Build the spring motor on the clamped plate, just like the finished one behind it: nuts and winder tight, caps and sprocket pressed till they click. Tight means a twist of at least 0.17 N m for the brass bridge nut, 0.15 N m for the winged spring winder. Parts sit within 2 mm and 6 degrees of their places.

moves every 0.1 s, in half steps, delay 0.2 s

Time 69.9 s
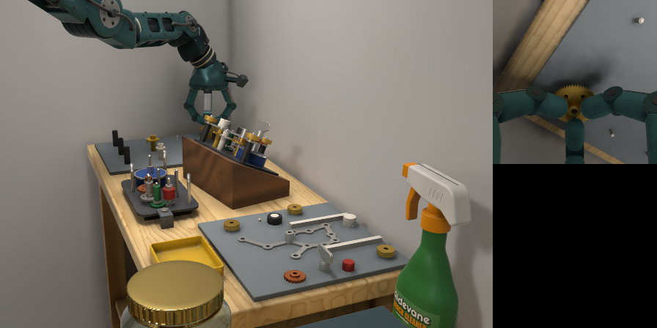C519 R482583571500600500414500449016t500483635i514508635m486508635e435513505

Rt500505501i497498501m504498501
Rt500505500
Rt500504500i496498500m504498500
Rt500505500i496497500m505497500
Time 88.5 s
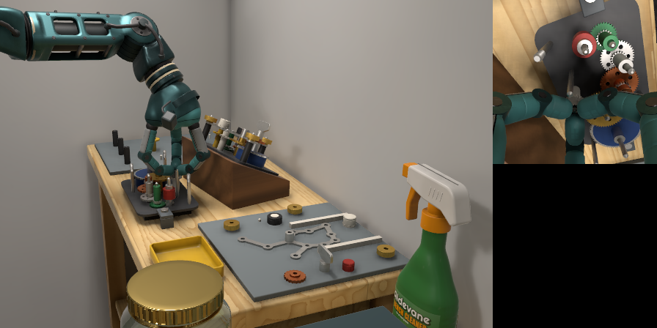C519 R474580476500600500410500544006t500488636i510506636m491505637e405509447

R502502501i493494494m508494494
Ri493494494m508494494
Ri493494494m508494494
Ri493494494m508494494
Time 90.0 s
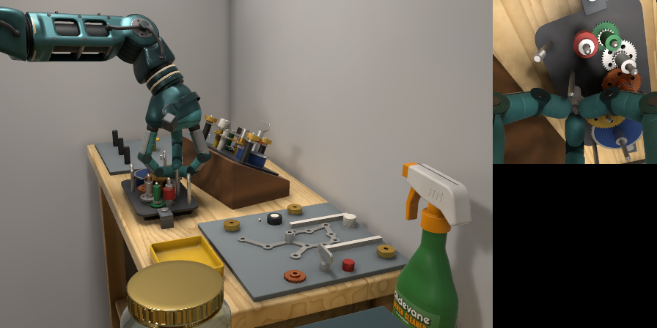C519 R475580477501600500410500544010t500486636i512507636m489506636e405509447

R499482502
R496462507t500498500m498501500
R484450526500496500500t500496500i503502500m496502500
R471450548500492500500
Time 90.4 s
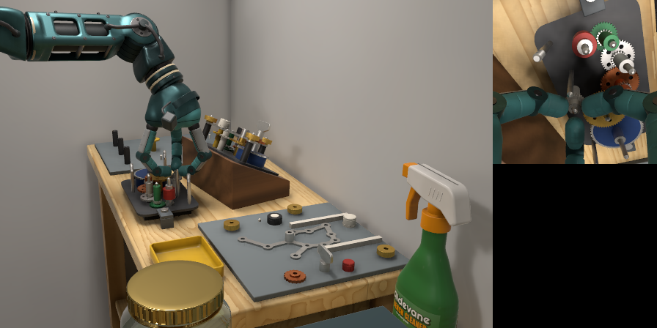C519 R474579477501600500410500544015t500484636i514508636m487508637e405509447

R458464568500488500500
R450482582500484500500
R447494590499484502500
R448498595501484503500
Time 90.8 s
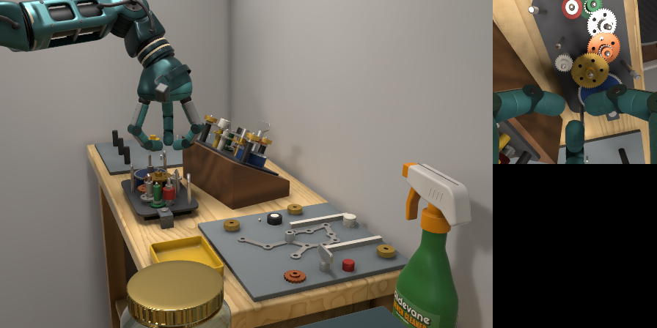C519 R469570485501600500408501539022t500481636i517510636m483510637e404510447

R456498598502484501500
R463498597502484501500
R471498600502484501500
R476498603502484501500
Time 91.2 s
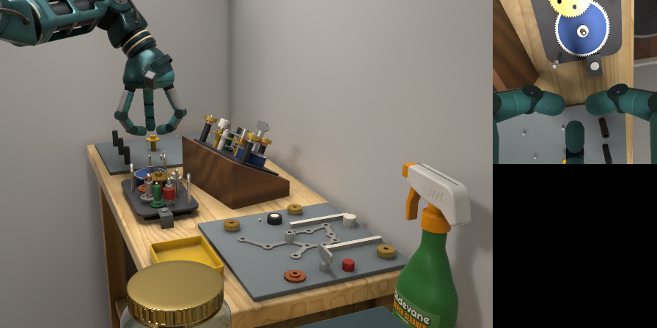C519 R459569505501600500404501528023t500481636i517510636m483510637e406509454

R483496604500484500500
R487496605499484502500
R491504598502484501500
R493514587502486501500
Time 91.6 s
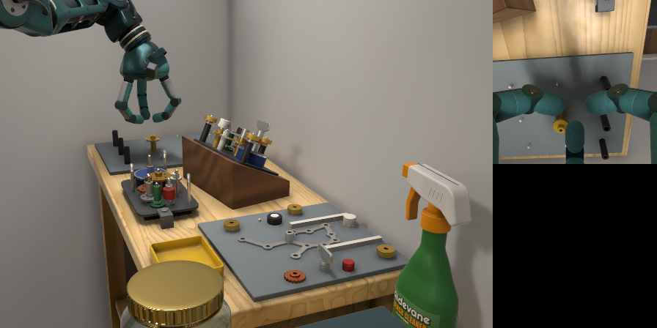C519 R454568526501600500401501517023t500481636i517510636m483510637e410505468

R495526561502490501500
R498536534
R499530509
hold
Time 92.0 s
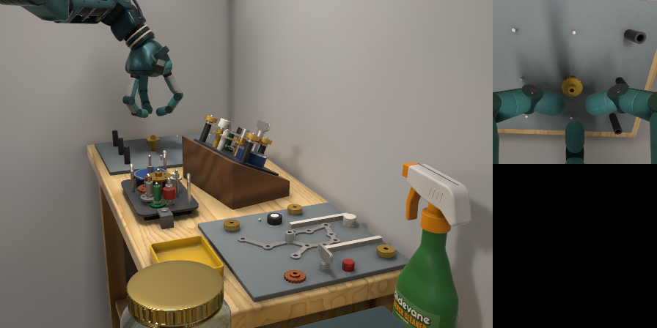C519 R453571544500600500400500507023t500481636i517510636m483510637e414497484

R501502498
hold
hold
R501518498498500499500t500502500i499499500m502499500
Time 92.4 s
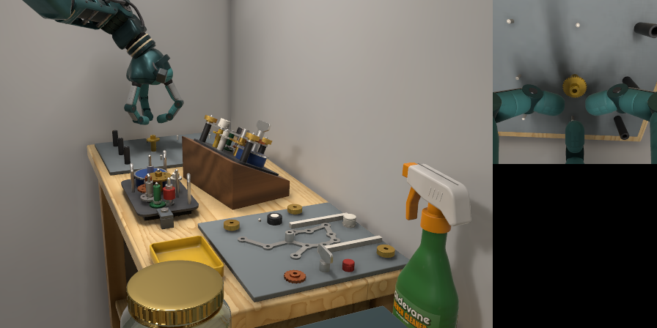C519 R452575545500600501400500507023t500481636i517510636m483510637e414496487

R501534498i498499499m502499499
R501540498t500504498i495497497m505497497
R502536501t500501500i499500500m501499500
R502522501t500502499i497498499m503498498
